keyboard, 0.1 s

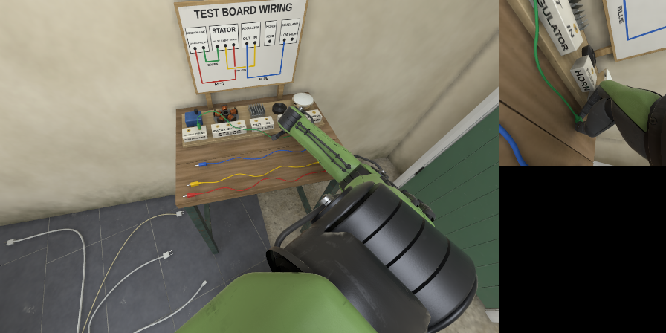R 224 599 604, 58 81 5, -8 0 100, 2, tips 15 34 125, 16 57 126, 7 44 74, -10 40 66. Base. Camera 613, 0 81 59, 100 0 0

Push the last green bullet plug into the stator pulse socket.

> x2 thumb 0 3 -2 index 1 -2 -2
